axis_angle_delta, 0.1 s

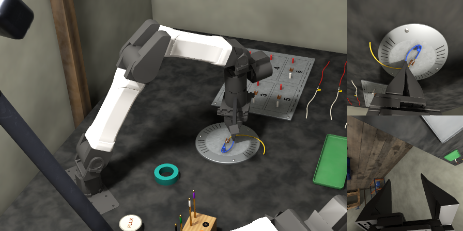R 300 -307 123, 70 4 -72, 11 98 16, 75. L 458 228 29, 9 8 -99, -69 72 -1, 0. Camera -276 -746 1017, 39 70 -60, 85 -53 -5

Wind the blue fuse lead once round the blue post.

right position: 0.0 0.0 0.0
left position: -0.7 1.3 0.2; rotation: 0.02 -0.02 1.00 16.4; gripper: 0.0
